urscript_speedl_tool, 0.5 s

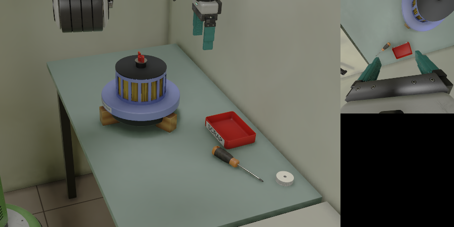R 117 619 1381, 0 100 0, -23 0 97, 94. Base. Camera 998, 2 54 84, 100 -3 0

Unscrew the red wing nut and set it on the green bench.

speedl(in_tool([0.159, 0.249, 0.018, 0.01, 0.00, -0.18]), a=5)
rq_move(0)
set_base([0.000, 0.000, 0.000])
